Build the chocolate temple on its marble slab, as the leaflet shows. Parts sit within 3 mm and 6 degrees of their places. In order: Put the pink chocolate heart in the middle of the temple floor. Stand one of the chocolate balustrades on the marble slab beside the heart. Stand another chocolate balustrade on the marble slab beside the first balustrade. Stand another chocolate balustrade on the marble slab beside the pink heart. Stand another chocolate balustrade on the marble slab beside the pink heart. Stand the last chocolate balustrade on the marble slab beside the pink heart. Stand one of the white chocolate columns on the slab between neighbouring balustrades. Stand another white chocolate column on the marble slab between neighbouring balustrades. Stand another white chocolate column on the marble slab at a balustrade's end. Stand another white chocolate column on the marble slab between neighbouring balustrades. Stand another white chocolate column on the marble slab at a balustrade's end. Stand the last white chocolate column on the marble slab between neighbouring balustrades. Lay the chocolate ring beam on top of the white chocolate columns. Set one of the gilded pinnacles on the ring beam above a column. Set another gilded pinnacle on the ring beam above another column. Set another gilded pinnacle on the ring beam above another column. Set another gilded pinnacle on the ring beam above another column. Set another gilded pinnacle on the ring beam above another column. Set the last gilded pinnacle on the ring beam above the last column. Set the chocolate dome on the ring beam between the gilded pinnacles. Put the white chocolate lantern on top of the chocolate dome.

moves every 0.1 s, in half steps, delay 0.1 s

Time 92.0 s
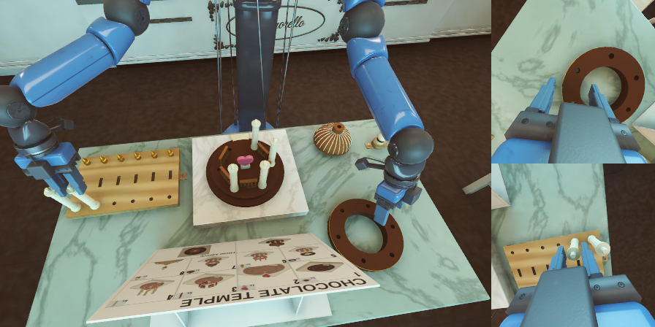C558 R392635319504596471401500486024e429570405 L596652312521594473421500439066e569575404

hold
hold
R500492500
R500480500
R509466505
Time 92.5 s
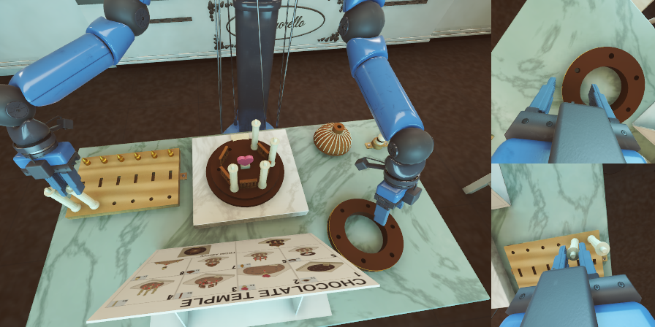C558 R392633319504596471401500487023e429571405 L596652312521594473421500439066e569575404

R527454514
R550452523
R574460533
R591470539
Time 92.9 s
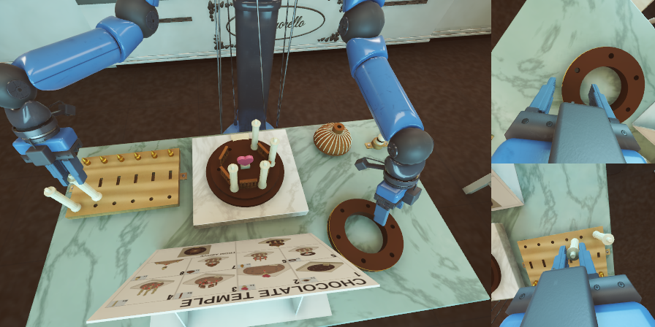C558 R402623323503596471401499487023e435576412 L595652312521594473421500439066e569575404

R597476542
R597480542
R597482542
R597484542
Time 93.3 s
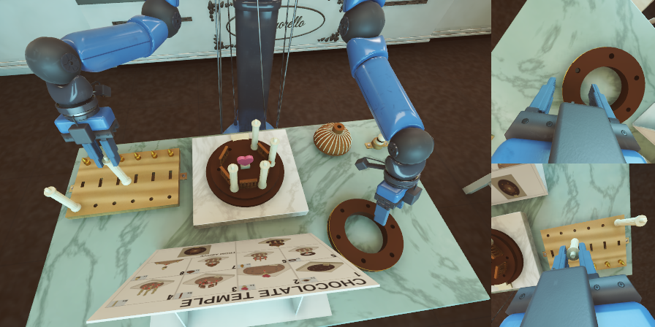C558 R423618333503596471401499487023e445582423 L596652312521594473421500439066e569575404

R598482544
R595482543
R597482542
R597482542
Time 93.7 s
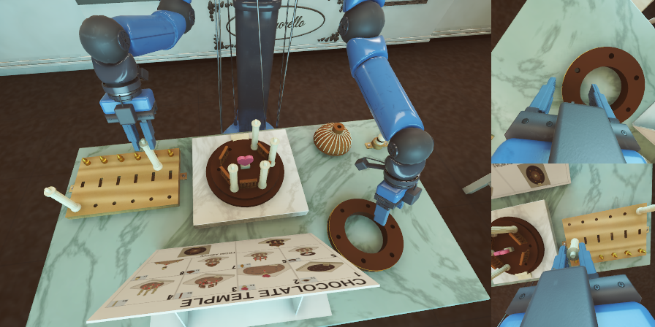C558 R444614342503596471401499487023e451584434 L596652312521594473421500439066e569575404

R597482542
R597482542
R597482542
R595482541
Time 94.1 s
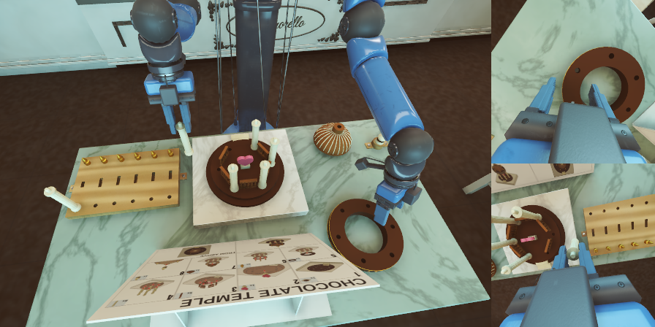C558 R465610352503596471401499487023e454585441 L596652312521594473421500439066e569575404

R597486542
R589498539
R575512532
R551524521
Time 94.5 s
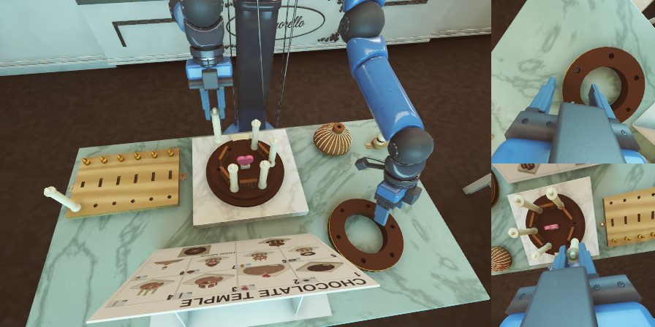C558 R484609360503596471401499487023e455586445 L596652312521594473421500439066e569575404

R523528509
R505522503
R500510500
R500504500
